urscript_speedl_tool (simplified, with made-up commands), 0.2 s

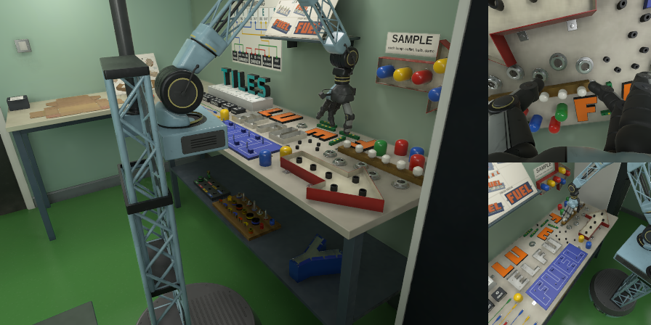R 380 469 1371, 0 100 0, -31 0 95, 83, tips 0 -61 176, 30 119 162, 0 46 178, -30 119 162. Camera 630, -2 42 91, 100 4 0

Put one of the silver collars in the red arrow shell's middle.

speedl(in_tool([-0.003, 0.046, 0.082, 0.01, -0.03, 0.08]), a=5)
rq_move(139)
set_thumb([0.000, 0.025, 0.000])
set_index([0.000, 0.000, 0.000])
set_middle([0.000, -0.001, 0.000])
set_ring([0.000, 0.000, 0.000])
